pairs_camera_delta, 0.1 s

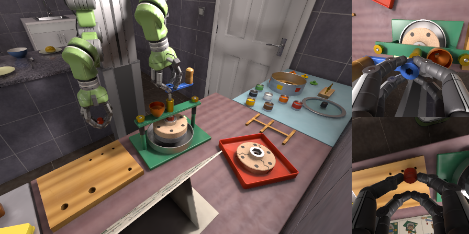R -283 20 676, -1 80 59, 87 -28 40, 19, tips 18 -17 146, 18 18 146, -18 7 146, -18 -5 146. L -25 -116 675, 17 70 69, -80 51 -32, 10, tips 19 12 146, 18 -13 146, -18 -14 146, -18 14 146. Base. Camera 590, 1 -80 -59

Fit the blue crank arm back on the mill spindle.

R: position x=+0 y=-1 z=+0 grip=-15 thumb thumb_x=+0 thumb_y=+8 thumb_z=-3 index index_x=+0 index_y=-13 index_z=-5 middle middle_x=+0 middle_y=-11 middle_z=-5 ring ring_x=+0 ring_y=+11 ring_z=-6 | L: position x=+1 y=+7 z=+5 rotation rx=+0.2 ry=+0.6 rz=-0.2 grip=-10 thumb thumb_x=-1 thumb_y=-9 thumb_z=-3 index index_x=+0 index_y=+14 index_z=-6 middle middle_x=+0 middle_y=+15 middle_z=-6 ring ring_x=+0 ring_y=-15 ring_z=-6 | base forward=+0 left=+0 turn_left=+0.0
